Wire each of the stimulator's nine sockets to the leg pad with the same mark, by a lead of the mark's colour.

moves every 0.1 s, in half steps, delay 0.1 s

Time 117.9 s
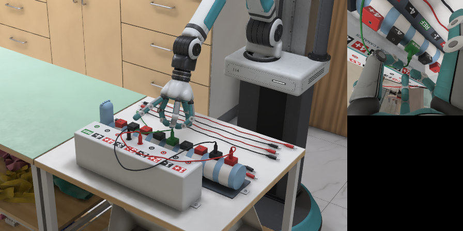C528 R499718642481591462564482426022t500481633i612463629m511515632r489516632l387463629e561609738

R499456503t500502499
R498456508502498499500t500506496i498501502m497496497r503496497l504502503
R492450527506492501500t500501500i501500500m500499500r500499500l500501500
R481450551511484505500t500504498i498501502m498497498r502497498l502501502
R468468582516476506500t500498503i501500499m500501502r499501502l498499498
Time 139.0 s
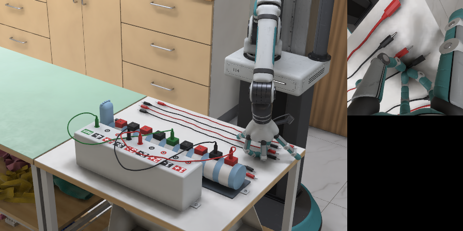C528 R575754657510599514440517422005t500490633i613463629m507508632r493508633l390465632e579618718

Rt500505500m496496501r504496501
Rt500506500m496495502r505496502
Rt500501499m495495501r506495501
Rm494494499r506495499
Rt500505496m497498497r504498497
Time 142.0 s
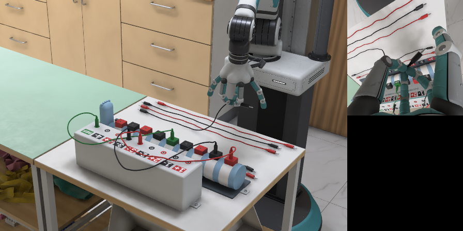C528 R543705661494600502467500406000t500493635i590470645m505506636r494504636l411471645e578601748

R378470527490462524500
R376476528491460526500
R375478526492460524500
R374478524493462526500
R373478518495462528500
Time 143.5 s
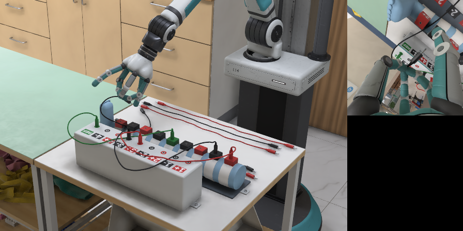C528 R459710662449580469553502415000t500493635i589471645m505506636r494504636l410471645e555609743

R503552501
R504526502
R502512503
hold
R500500500
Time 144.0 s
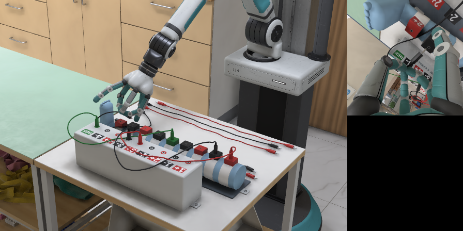C528 R459718662448580469553502415000t500493635i589471645m505506636r494504636l411471645e552611741

hold
hold
hold
R505504504499496506500
R513510501497492509500
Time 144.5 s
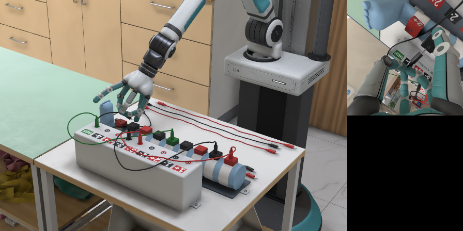C528 R459718662447579468554502416000t500493635i589471645m505506636r494504636l411471645e553611741

R512510497496494508500
R506508494
R499510496500500500500
R497508495
R498506497
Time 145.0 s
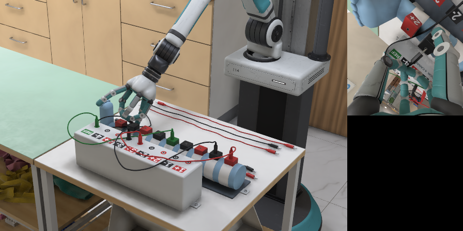C528 R461721660446577466556503417000t500493635i589471645m505506636r494504636l411471645e552612739

R500504500
R501504502
R503502505
R506498508
R505494511501500497500
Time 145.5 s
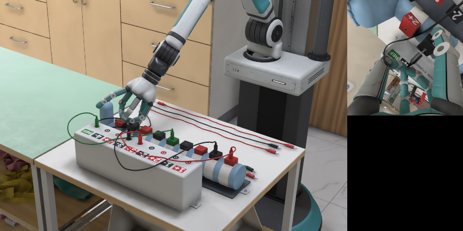C528 R461722660446577466556503417000t500493635i589471645m505506636r494504636l411471645e552612739

R506492516504500492500
R508492516508500487500
R511492517512500482500
R513494520513500479500
R513498520513500479500
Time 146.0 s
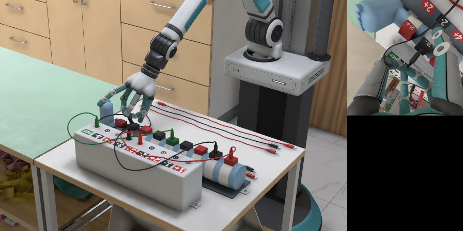C528 R463720663456585472556502417000t500493635i589471645m505506636r494504636l411471645e553611741

R512500518513500479500
R509502513510500486500
hold
hold
hold
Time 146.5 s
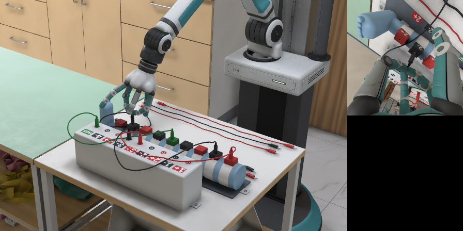C528 R465720666464591478556502417000t500493635i589471645m505506635r494504636l411471645e552612741

R502514506m494493493r507494493
R503524508t500510491
R502530506m493492493r507493492
R502532503
R502534503
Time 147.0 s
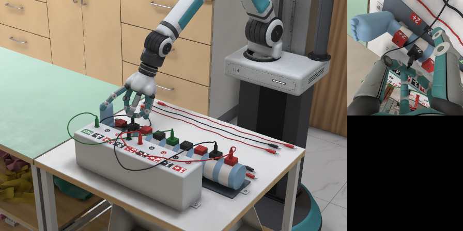C528 R466724666464590477557502418000t500493635i589471645m505506635r494505636l411471645e551613740

R503538505
R501538504
R501544504
R502544506t500510493
hold
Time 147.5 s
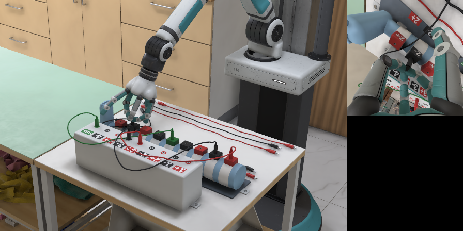C528 R466726666463590477557502418000t500493633i589471645m505505633r494504634l411471645e549614739

R502540506
hold
hold
R502528506t500516488i503499498m490489490r511489489l497499499
R502516506t500519485i504498497m489486487r513486486l496499498
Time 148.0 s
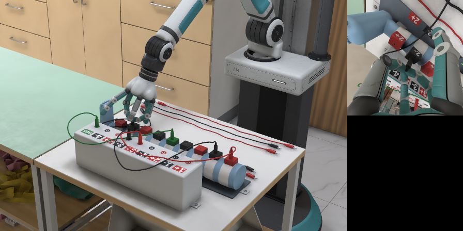C528 R466726666463590477557502418000t500493633i590471645m505505633r494505634l410471645e550614739

R502504506t500512489i509497495m492491491r509492490l492497496
R501494504t500499496i513495492m500501496r501502495l486495491
R501490504t500490499i517494489m505509499r495510498l484495489
R501484504t500488499i515495489m506510499r495511498l486496490
R501484504t500488501i510497491m506510501r494511500l490497492
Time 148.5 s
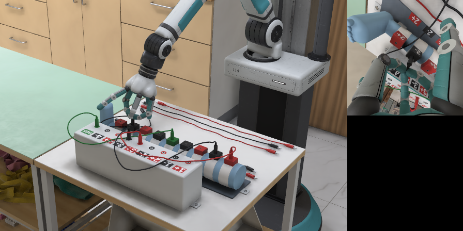C528 R466724666464591478557502418012t500486632i608465634m508511632r491511632l393465634e551613740

R499484503t500495501m503505501r497506501
R499486503t500499501m501501501r499501501
R501482502
R501470502t500501500i502499498
R501458502t500502500i504499496m499499500
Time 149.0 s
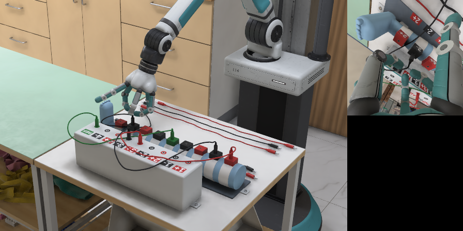C528 R466718666464591478556502418022t500481633i609465633m511515633r489515633l388464630e552611742

R499452503t500502499m499499499r501499499
R500452507502496499500t500505497i502499498m497496497r503496497l501500501
R504448531508486497500t500501499i504499496m499499499r501499499l499500499
R509448559517472496500t500503498i502499498m498497498r502497498l501500500
R514468592524456493500t500498502i504499496m501501502r499501502l498499498
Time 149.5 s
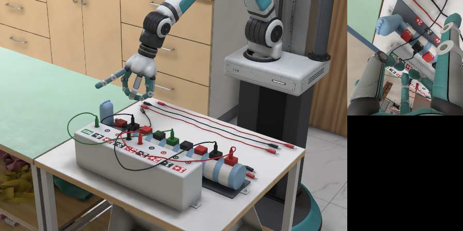C528 R467705673468593480565506425015t500484631i609465633m509513631r491513631l390464631e557606748

R518494616529444490500l497499497
R518510627530436487500r499501502l497499497
R518522630529432483500l497499497
R517546621525436483500
R514570606520444484500
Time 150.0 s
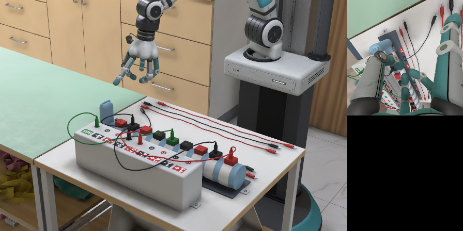C528 R472710706488599491597509476018t500483633i609465633m510514633r490514633l389464631e558603758

R514588592517452486500
R513596576512460489500
R509580552509472492500
R506554530506484494500
R505528514
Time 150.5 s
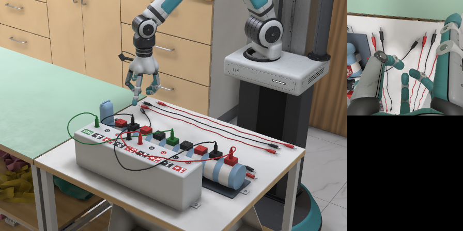C528 R475731723500600500600500509018t500483633i609465633m510514633r490514633l388464630e549607758

R502512506500498500500
R501504502
hold
hold
hold
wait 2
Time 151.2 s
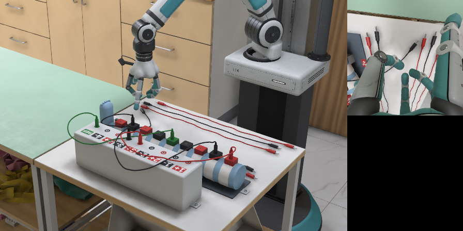C528 R475733724500600500600500510018t500483633i609465633m510514633r490514633l388464630e548608757

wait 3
R504516502500496500500
R507534503500492500500
R508552504501488502500
R508560504501486502500
R508554504500490500500
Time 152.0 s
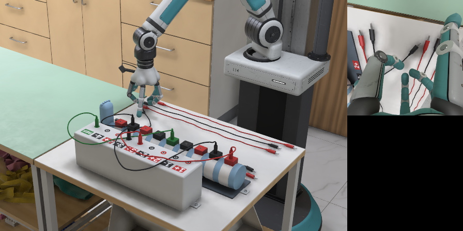C528 R477744724500600501598500518018t500483633i609465633m510514633r490514633l388464630e544611755

R505542504498494501500
R502532503
R501528502
R500520500
R500514500
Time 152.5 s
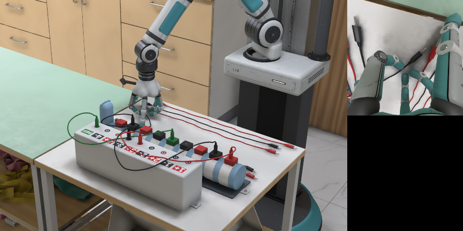C528 R477753725500600500598500521018t500483633i609465633m510514633r490514633l388464630e539614753

R501506502
R501502502
R501500502
Rt500502500m499498500r501498500l499500499
Rt500505500m497496500r503496500
Rt500505500m497496500r503496500
Rt500505500m497496500r503496500
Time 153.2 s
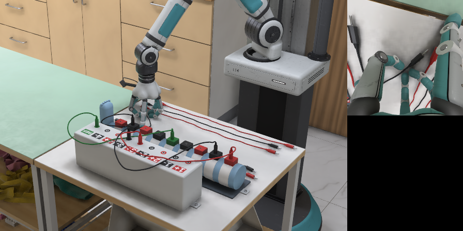C528 R477754725500600500598500521012t500486633i609465633m508511633r491512633l389464631e538615753

Rt500505500m497496500r503496500
Rt500505500m497496500r503496500
Rt500505500m497496500r503496500
Rt500505500m495495502r504495501
Rt500506499m495495501r505495501
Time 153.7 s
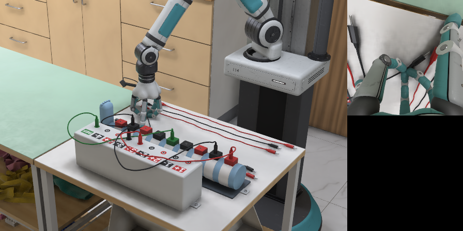C528 R477754725500600500598500521002t500492634i609465633m506507634r493508634l390464631e538615753

Rt500501499m494494500r506494500
Rt500503497m497497498r504497497
Rt500506495i503499497m495496496r505496496l499499499
Rt500509493i500500499m494495494r506495494l502500501
Rt500510492i497501503m493494494r507494494l505502504
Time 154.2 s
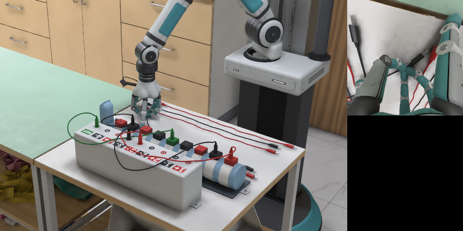C528 R477754725500600500598500521000t500491635i608465633m505505636r494505636l390464631e539615753

Ri495501504l507502506
R501496502i495501503l506502505
R501488502t500509493i495501503l506502505
R502476499i496502503l506502505
R506464494i494502504l505502504
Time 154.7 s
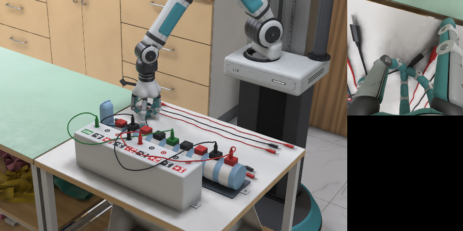C528 R477752725500600500598500521000t500492635i601467639m505505635r494504636l397466638e540613753

R508454487i494502504l503501502
R509454484
R505470489i497501502
Ri497501501
hold
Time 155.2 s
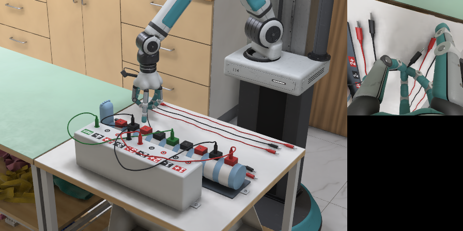C528 R478743722499600500598501521000t500492635i595469643m505505635r494504636l403469642e545610754

hold
Ri497501501
R501496502i496501502m494494495r506495494
R499478498t500508494r506495495
R494456494500502500500i498501501m495495496r505496495
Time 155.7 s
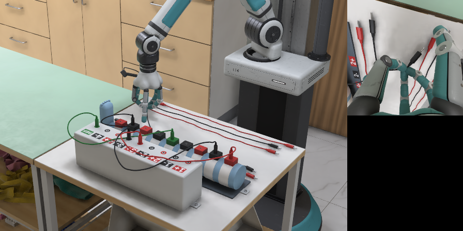C528 R478742722500600500598500521000t500492635i590471644m505505635r494504636l404469642e546610755

R484424487499506503500t500507494i501500499l496499497
R474398476496512505500i503499498r505496496l495498497
R462384465494516506500t500507495i505498498m495496497l494498496
R452382458494518506500t500506495i505498498r505497496
R444390449493520507500i504499498l496499497
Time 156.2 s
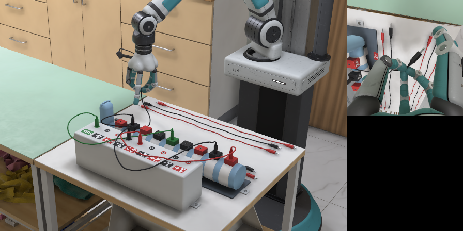C528 R471718715496600497599505511000t500492636i593470643m505505636r494505636l400467640e553605757

R436398442492524510500i503499498
R428408435491528511500i503499498l498499498
R426416429488530511500
R429422423487530509500i502499499m496496497l497499497
R436424415485530510500
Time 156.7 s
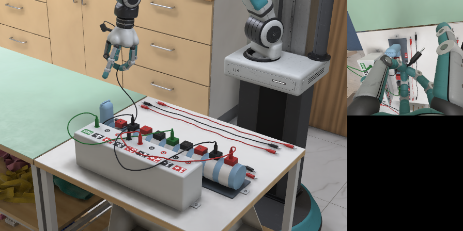C528 R452692697485599491598513485000t500492636i597468641m505505636r494505636l400467639e546611751

R455434405486530512500i502500499
R478450396483532511500
R512476388481532511500l495498496
R541500386481534511500
R563514385478534510500
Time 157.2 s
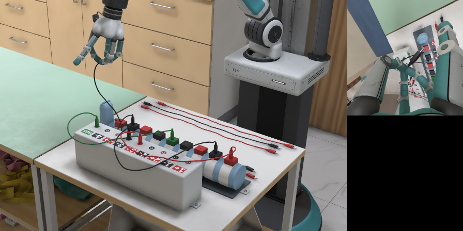C528 R445680668473595483587517454000t500492636i599468640m505505636r494505636l400467640e544616740

R571520387478534510500
R572520389477534508500
R571520387474534508500
R568522386473534506500
R565522386475532505500
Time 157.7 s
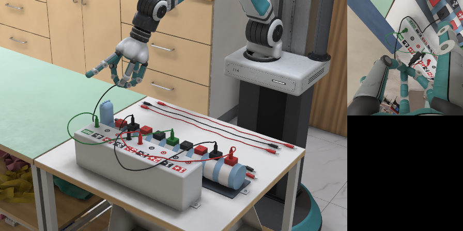C528 R464685636458587475566510426000t500492636i599468640m505505636r494505636l398467639e553617729

R557532394475528505500
R548546410476524504500
R532568440482516502500
R518586469491508501500
R506576491496504501500
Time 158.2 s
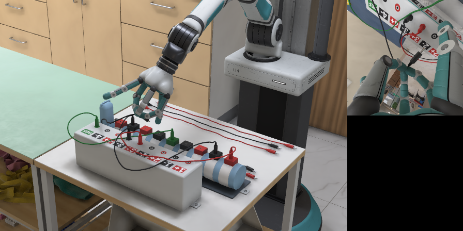C528 R476699611449581470548497412000t500492636i599468640m505505636r494505636l398467639e556626717

R501554502
R499528506
R498512504
hold
hold
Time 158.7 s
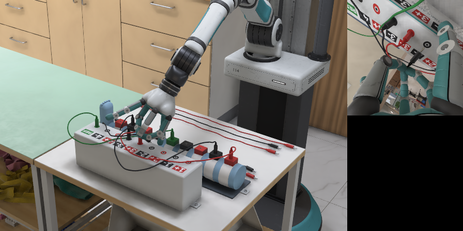C528 R476710610449580469547496412000t500492636i599468640m505505636r494505636l398467639e555628715

R501498504
hold
hold
hold
hold
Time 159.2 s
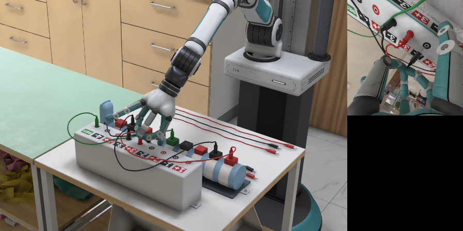C528 R477710611449580469547496412000t500492636i599468640m505505636r494505636l398467639e555628715

hold
R498496504
hold
hold
hold
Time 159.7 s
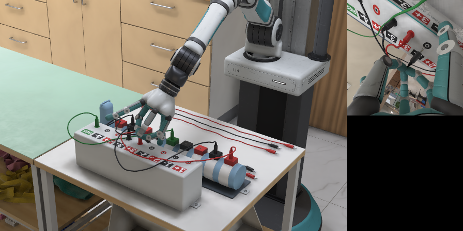C528 R476710611449580469547496412000t500492636i599468640m505505636r494505636l398467638e555628716

R504506502500498500500
R507512500
R502512496500498500500
R498510494
R497508495
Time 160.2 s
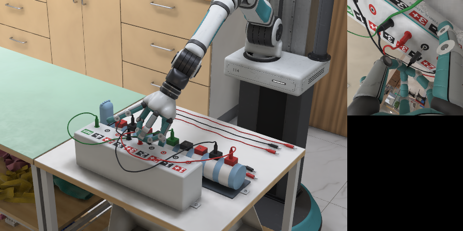C528 R477713610449580469548497413000t500492636i599468640m505505636r494505636l398467638e555629714

R499506496
R499504498
R498504501
R499504503
R502502506
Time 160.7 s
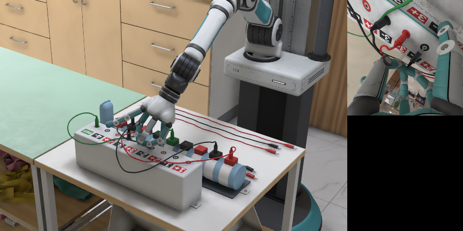C528 R477715608449580469548497413000t500492636i599468640m505505636r494505636l398466638e554631713

R506498508
R506492513502500499500
R507488514506500494500
R510486518507500488500
R512486518509500484500
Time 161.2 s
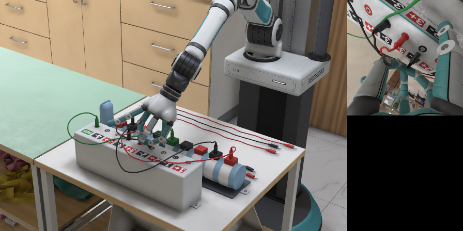C528 R478714611451582471548497412000t500492636i599468640m505505636r494505636l398466638e555629715

R513488520510500483500
R515494522509500484500
R511496519507500486500
R506496513506500491500
hold
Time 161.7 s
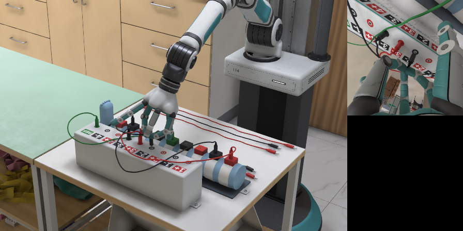C528 R482712615463590478548498412000t500492636i599468640m505505636r494505636l398466638e554629715

hold
hold
R501508504t500507494i501499499m495496496r506496495
R501520504t500509493i499500501m494494495r507494494l498500498
R501526504t500510491i495501503m493493493r508493492l499500500
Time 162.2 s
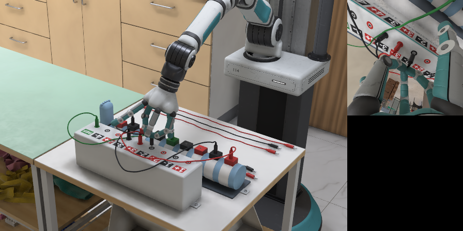C528 R482713616464591478548498412000t500492635i600468640m505505635r494505636l398466638e553629715

R499526503i494502504l501501500
R499526503l501500500
R501530504i496501502l503501502
R501534504r508493493l507502504
R501540504
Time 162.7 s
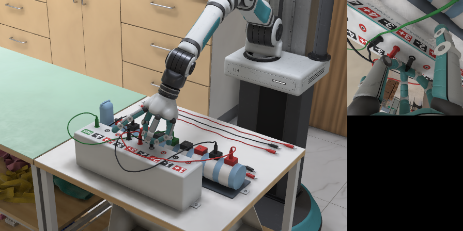C528 R482718616463590478548498412000t500493634i593470644m504504634r494504635l400467640e553631714

R502536506i498501501l505502503
R501530509i497501501l504501502
Rl504501502
hold
Rl503501501
hold
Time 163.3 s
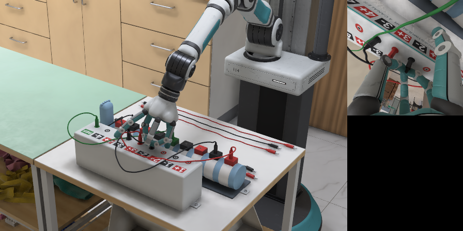C528 R482719615463590477548497412000t500493633i589471645m504504633r494504634l410471645e553631714

hold
R501518509t500515488i503499498m491489491r511489489l497499499
R501504509t500518484i505499498m489486487r513486486l496499498
R501494509t500512489i509497495m493492491r509492490l491497495
R500486507t500499495i515495491m501503496r501502495l487496492
R500482507t500490499i516495489m506510499r496509498l484495489
